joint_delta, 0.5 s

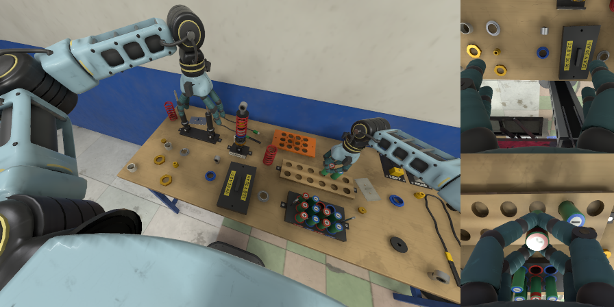R joints 78 39 -95 68 -94 75 -60, 568 -269 891, 0 0 -100, -2 -100 0, 0, tips 19 -5 131, 19 6 131, -19 5 131, -19 -6 131. L joints 105 55 -92 102 -80 98 -42, 471 238 1116, 0 0 -100, 0 -100 0, 112, tips 19 66 131, 19 -66 131, -19 -66 131, -19 66 131. Torso joints 757. Base. Camera 125 23 1447, 55 19 -81, 32 -95 0

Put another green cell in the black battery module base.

R511725486908441520688500t500511495i500483492m500484492r500517492 L500500500499500500499500 B500500500
